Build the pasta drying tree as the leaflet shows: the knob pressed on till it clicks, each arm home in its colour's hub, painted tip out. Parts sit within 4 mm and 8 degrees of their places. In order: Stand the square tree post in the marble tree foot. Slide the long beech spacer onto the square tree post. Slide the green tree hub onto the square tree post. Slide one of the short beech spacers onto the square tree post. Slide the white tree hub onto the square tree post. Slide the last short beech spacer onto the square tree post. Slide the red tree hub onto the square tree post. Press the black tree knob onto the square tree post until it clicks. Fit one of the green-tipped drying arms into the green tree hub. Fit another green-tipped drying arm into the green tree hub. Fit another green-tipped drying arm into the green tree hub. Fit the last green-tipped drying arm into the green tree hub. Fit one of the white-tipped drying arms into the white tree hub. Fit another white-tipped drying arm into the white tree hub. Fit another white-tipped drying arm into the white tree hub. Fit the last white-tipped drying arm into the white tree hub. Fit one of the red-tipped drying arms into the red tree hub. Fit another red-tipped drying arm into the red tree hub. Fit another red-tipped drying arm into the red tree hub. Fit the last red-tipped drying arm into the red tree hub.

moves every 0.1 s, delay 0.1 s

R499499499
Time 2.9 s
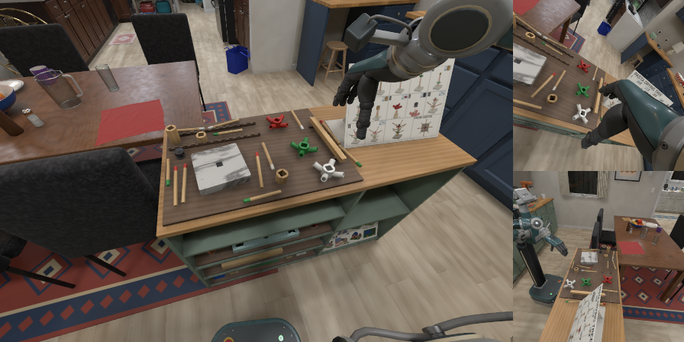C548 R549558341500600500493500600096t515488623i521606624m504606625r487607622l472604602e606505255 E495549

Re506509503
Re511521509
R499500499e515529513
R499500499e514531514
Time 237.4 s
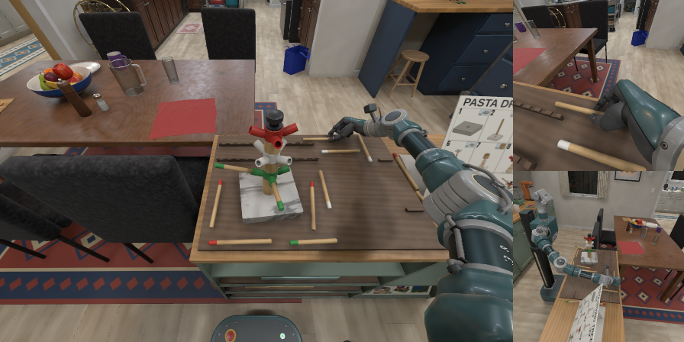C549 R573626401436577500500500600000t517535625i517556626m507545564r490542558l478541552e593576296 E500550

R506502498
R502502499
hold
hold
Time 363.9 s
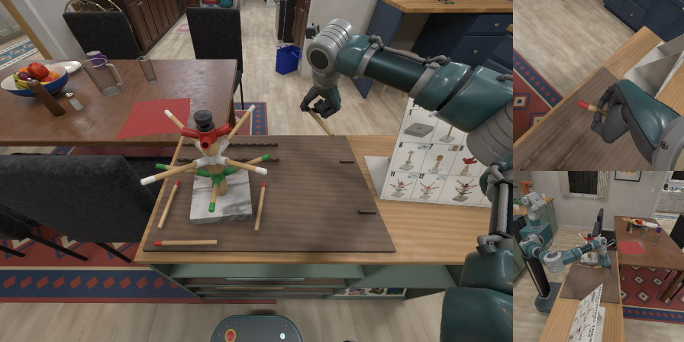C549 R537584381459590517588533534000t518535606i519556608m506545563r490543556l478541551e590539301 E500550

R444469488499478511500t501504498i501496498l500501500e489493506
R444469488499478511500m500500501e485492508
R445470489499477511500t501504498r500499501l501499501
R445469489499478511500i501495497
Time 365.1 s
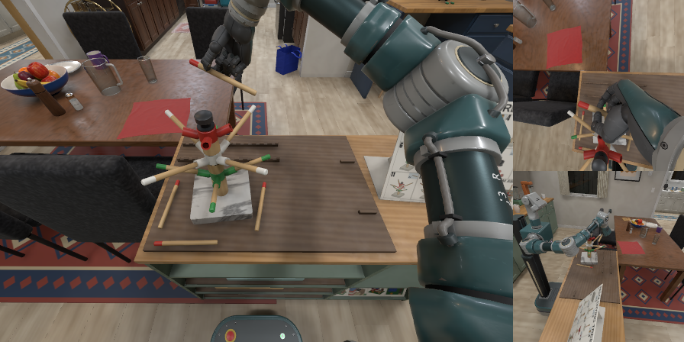C549 R468548365435564460510559580001t517535606i519556608m506545563r490543556l478542551e561533314 E500550

R441496466499483508500e466508507
R444504460500484507500e470511506
R447508456499484507500t501507497i501493496e473513505
R452511453499486506500t501505498i501495497
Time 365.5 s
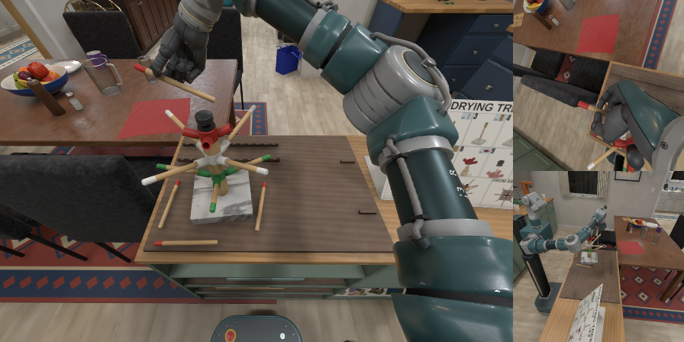C549 R445547351440557444484560578001t517535606i519556608m506545563r490543556l478542551e547535317 E500550

R458510453499488505500t501503499i501496498m500500501
R471510456500492504500r500499501l500499501
R485507463500495503500m500500502
R496504478500498501500t501504498
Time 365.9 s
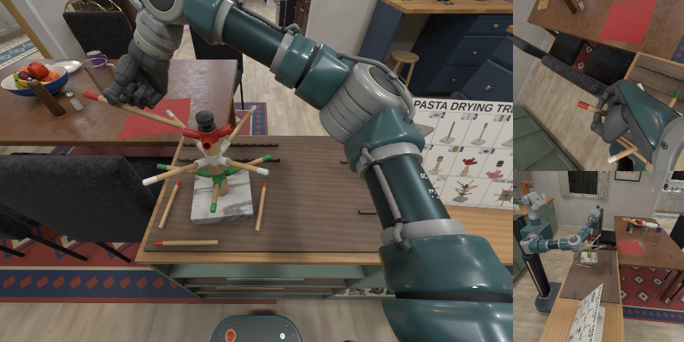C549 R431552333445553435469559574001t518534607i519556608m506545563r490543557l478542551e540541318 E500550

R499501491r500500501l501500501
hold
hold
hold
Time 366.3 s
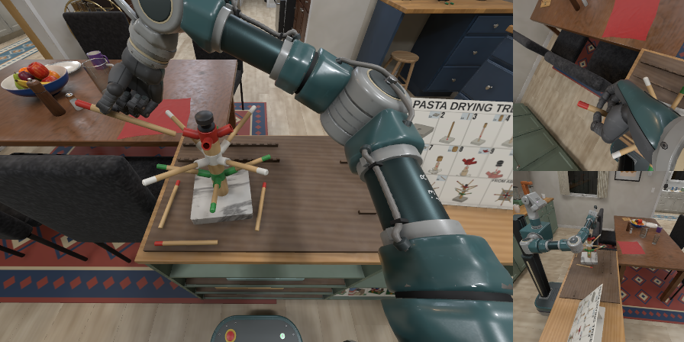C549 R430552329446553434468559574001t518534606i519556608m506545565r490542558l478541552e540542319 E500550

hold
R500500499
R501501499
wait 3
R502500499502498496500
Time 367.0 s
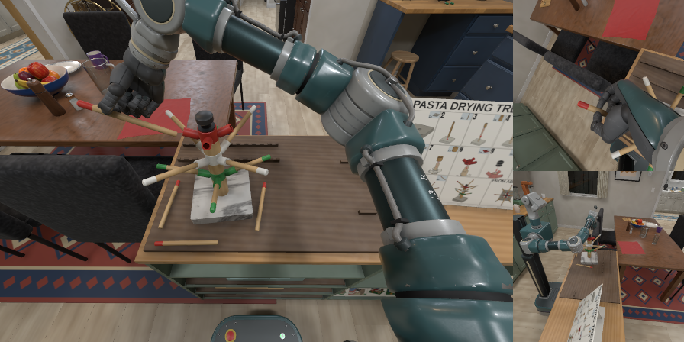C549 R431553329446553434468559574001t518534606i519556608m506545565r490542558l478541552e541542319 E500550

R505500499503496493500
R504500498502497494500
hold
hold
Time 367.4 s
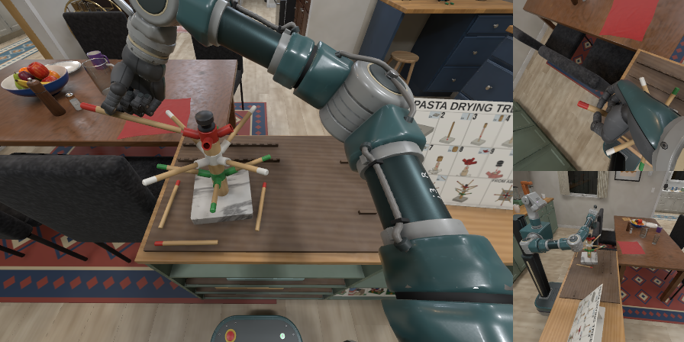C549 R433553329452557434469560574001t518534606i519556608m506545565r490542558l478541552e540540318 E500550

hold
R500499499
hold
R502500500
R504502500
R505503500
R505502499
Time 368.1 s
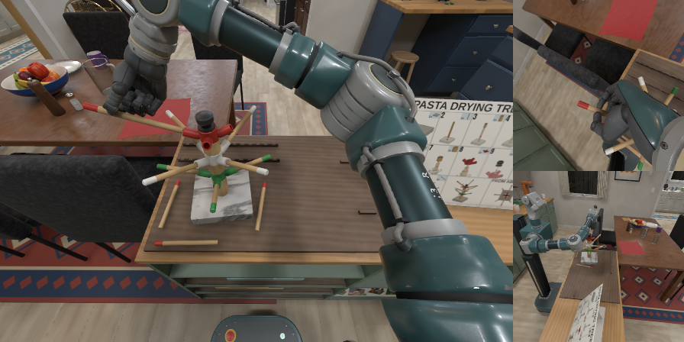C549 R433553329452558434469560574001t518534606i519556608m506545565r490542558l478541552e540540318 E500550

R503501499
hold
hold
hold
R504503499501499499500
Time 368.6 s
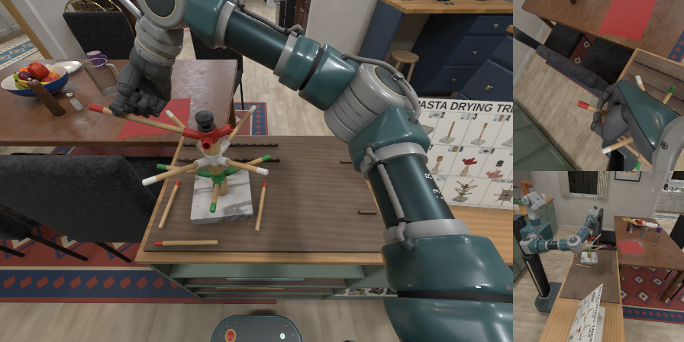C549 R435554330452557434469560574001t518534606i519556608m506545565r490542558l478541552e542541318 E500550

R509506499
R513507500e512502500
R512506500
R507503499
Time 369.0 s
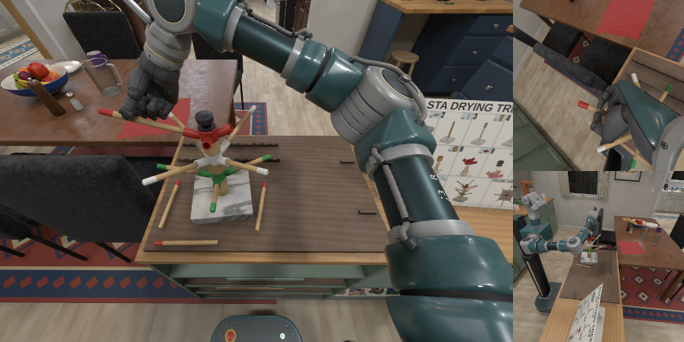C549 R439556330453558434469560574001t518534606i519556608m506545565r490542558l478541552e545541318 E500550

hold
R499500499500500499500
hold
hold
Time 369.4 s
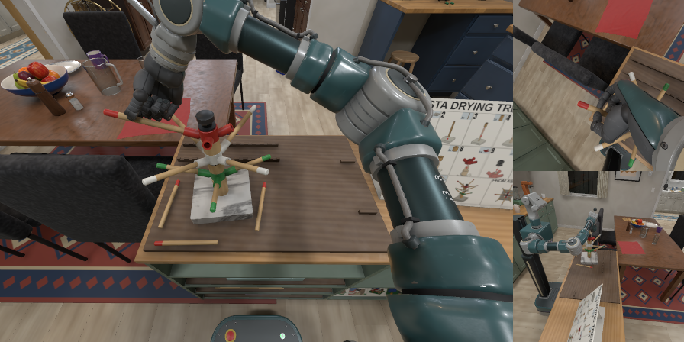C549 R440556330453558434470560574001t518534606i519556608m506545565r490542558l478541552e547542318 E500550

Rt500502499i500498499
Rt501500500i500499500
Rt500499500i500501500
Rt500498500i500502500
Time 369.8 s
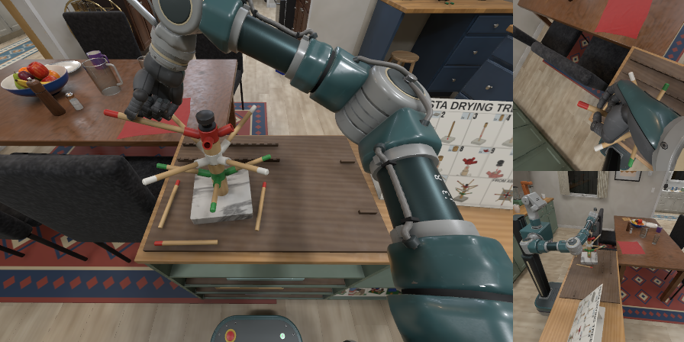C549 R440556330453559434470560574002t518534607i519556609m506545565r490542558l478541552e546541318 E500550

Rt500497500i500503500
Rt500495501i499507500m500499502r500500502l500500502
Rt499495500i499508499m500499505
Rt499497499m500499507r500497504l501498503
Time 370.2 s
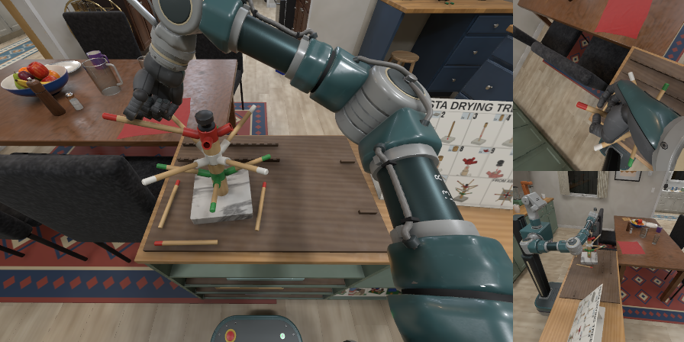C549 R440556330453559434470560574008t518530607i518561608m506544566r490542559l478541553e546541318 E500550

Rt499499499m500500506r500498504l501498503
Rm500500504r500500503l500500503
R504492503m500500503r500501503l500500503
R513480511r500500502
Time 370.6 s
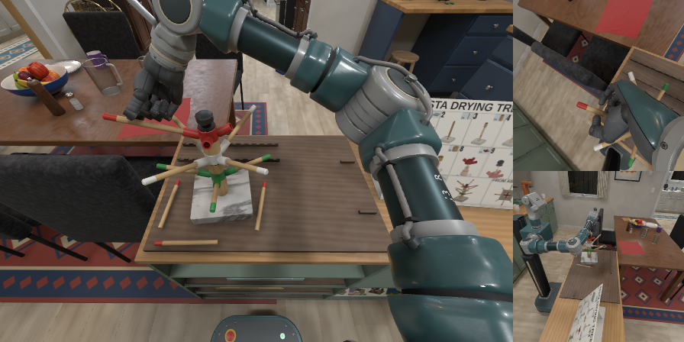C549 R440556330453559434470560574012t517528606i518566607m506544573r490541563l478540557e546541318 E500550

R525468517505501503500r500500502l501499502
R535463517514504507500r500499501
R544468511522506511500r500499501
R548480501527507514500e568504483
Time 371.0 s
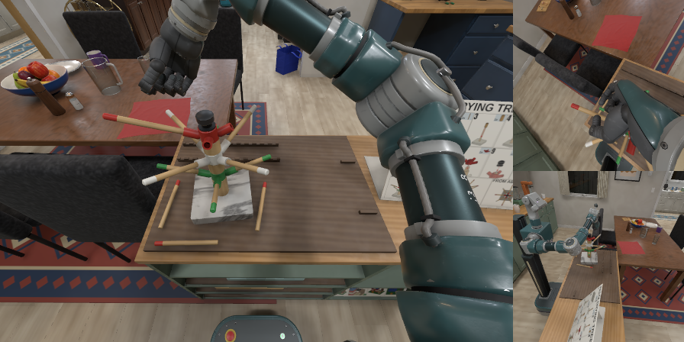C549 R451544337448563443469549582012t517528606i518566607m506544574r490541565l479539559e553538317 E500550

R548496494529507514500
R545507490531505513500
R541513488532503511500
R537516487533502509500
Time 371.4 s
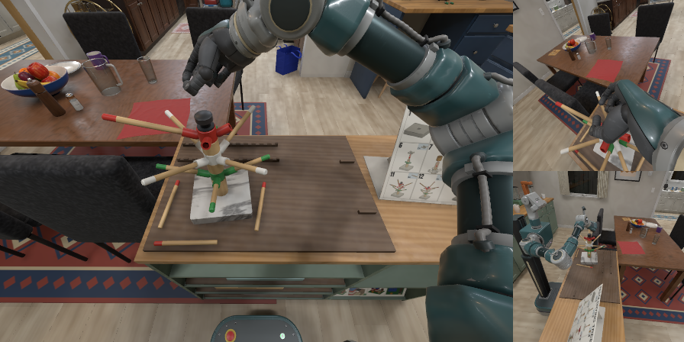C549 R469543337432569475471505595012t517528606i518566607m506544574r490540566l479539559e581542308 E500550

R534517486534501507500
R532518487535499506500
R531518488535498504500
R530518488535496502500
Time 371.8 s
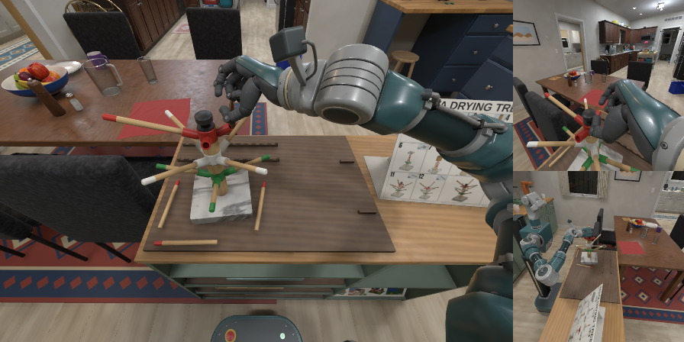C549 R483550333425565508473458587012t517528606i518566607m506544574r490540566l479539559e601555293 E500550

R530517489535495500500
R529518490535493499500
R528518490535492498500
R527519491534491496500
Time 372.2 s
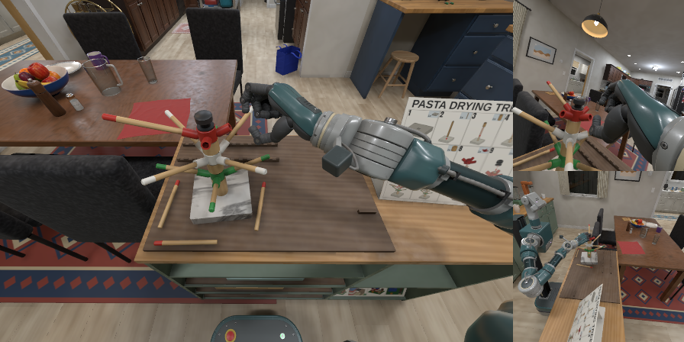C549 R495556330423555532467423555012t517528606i518566607m506544574r490540566l479539559e614566273 E500550

R526520492533490495500
R524522493532488493500
R523525494531487491500e505506478
R521527496531486490500
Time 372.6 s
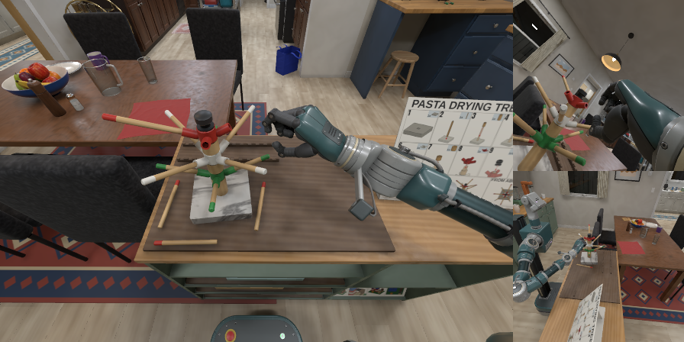C549 R506564328421544543456411510012t517528606i518566607m506544574r490540566l479539559e619572258 E500550

R518530498530484489500
R515531500529483488500
R511533501527482487500
R507534502526481485500
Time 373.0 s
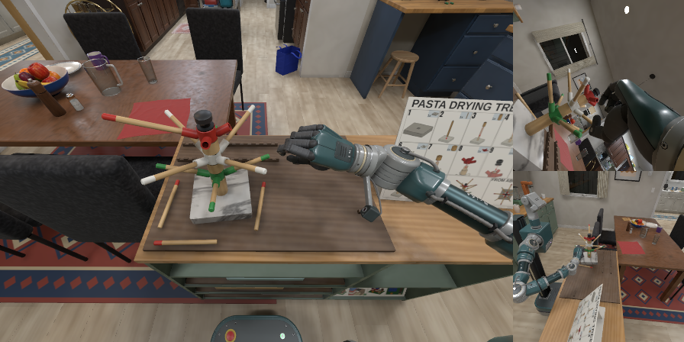C549 R513576328419538544445425464012t517528606i518566607m506544574r490540566l479539559e619574255 E500550

R503535504524479483500
R499536506522479482500
R496537507521478482500
R494539508519478481500
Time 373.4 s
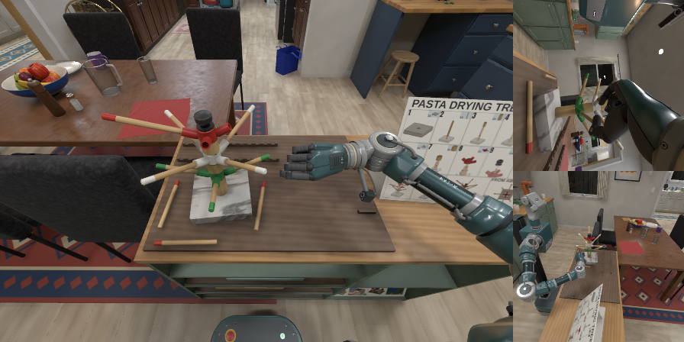C549 R514591329417544534447455428012t517528606i518566607m506544574r490540566l479539559e614578265 E500550

R491540508517478479500
R488542509514478478500
R482542510512478479500
R474541512510479480500
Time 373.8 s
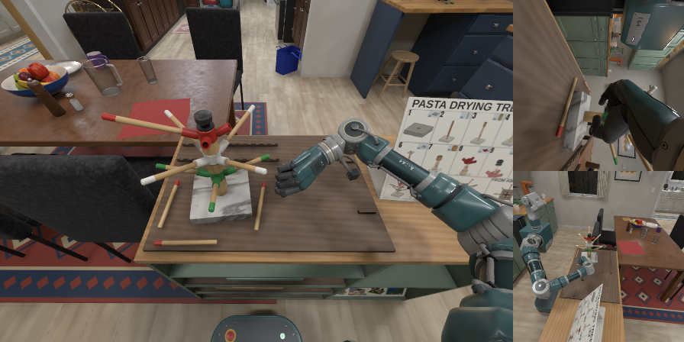C549 R511608333423561520465487407012t517528606i518566607m506544574r490540566l479539559e605581280 E500550

R468535511508483483500
R466525509505491490500
R473515506502497496500
R485506502
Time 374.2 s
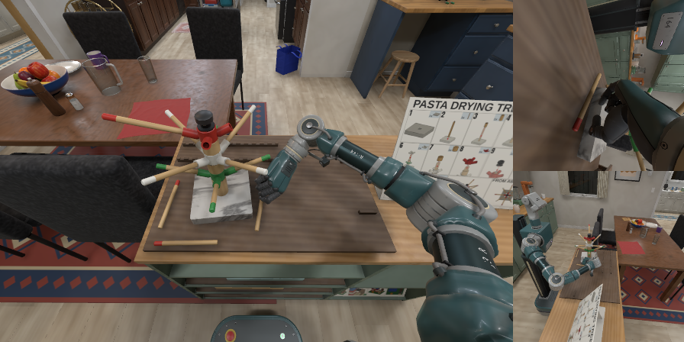C549 R500622337433573512483501401012t517528606i518566607m506544574r490540566l479539559e590583296 E500550

hold
hold
hold
R496505500
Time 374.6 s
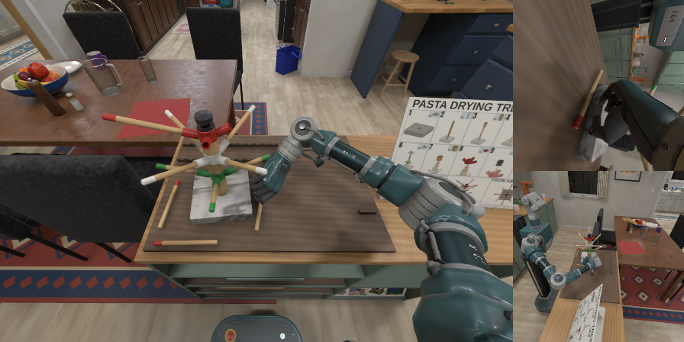C549 R497622337433573512483501401012t517528606i518566607m506544574r490540566l479539559e587584298 E500550

R493510501
R493515500
R496514499
R503510498
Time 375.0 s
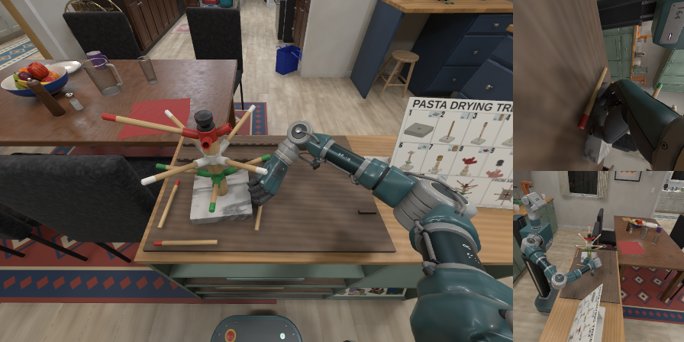C549 R496627338433573512483501401012t517528606i518566607m506544574r490540566l479539559e585586298 E500550

R508503497
R511500497
R511499497
R511499497
